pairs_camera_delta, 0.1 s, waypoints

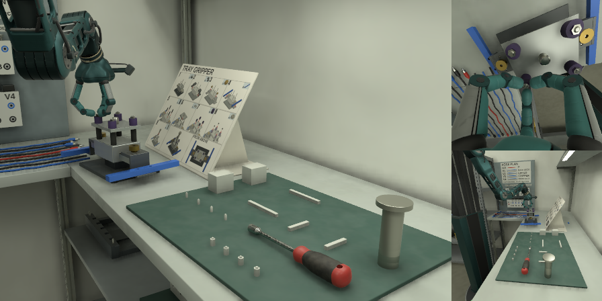R -341 -92 1180, 0 97 26, -16 26 -95, 14, tips 0 -15 136, 13 8 137, -13 8 137. Base. Camera 361, 0 -97 -26

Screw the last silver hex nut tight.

position x=-1 y=+0 z=+0 rotation rx=-0.1 ry=+0.6 rz=+0.6 grip=-8 thumb thumb_x=+0 thumb_y=+5 thumb_z=+0 index index_x=-5 index_y=-3 index_z=+0 middle middle_x=+5 middle_y=-3 middle_z=+0 | base forward=+0 left=+0 turn_left=+0.0
